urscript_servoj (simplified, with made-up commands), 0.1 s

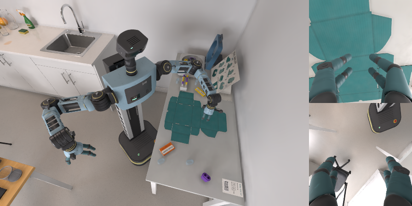R joints 99 128 -81 133 -83 106 115, 219 -470 272, 0 0 -100, 34 94 0, 112, tips 19 -66 131, 19 66 131, -19 66 131, -19 -66 131. L joints 35 71 -45 103 -107 86 -36, 434 383 96, 0 0 -100, 48 -88 0, 38, tips 19 27 131, 19 -27 131, -19 -27 131, -19 27 131. Torso joints 715. Base. Camera 688 -324 1094, -48 38 -79, 62 78 -1
right: servoj([1.7319, 2.2381, -1.4067, 2.3180, -1.4455, 1.8478, 2.0110])
right: rq_move(0)
right: set_thumb([0.019, -0.066, 0.131])
right: set_index([0.019, 0.066, 0.131])
right: set_middle([-0.019, 0.066, 0.131])
right: set_ring([-0.019, -0.066, 0.131])
left: servoj([0.6153, 1.2427, -0.7815, 1.7989, -1.8653, 1.4992, -0.6223])
left: rq_move(168)
left: set_thumb([0.019, 0.027, 0.131])
left: set_index([0.019, -0.027, 0.131])
left: set_middle([-0.019, -0.027, 0.131])
left: set_ring([-0.019, 0.027, 0.131])
set_torso([0.715])
set_base([0.000, 0.000, 0.0000])

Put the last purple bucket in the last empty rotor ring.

right: servoj([1.7332, 2.2442, -1.4055, 2.3204, -1.4447, 1.8489, 2.0072])
left: servoj([0.6120, 1.2494, -0.7804, 1.8071, -1.8635, 1.4957, -0.6187])
left: rq_move(166)
set_base([0.038, -0.047, -0.1123])
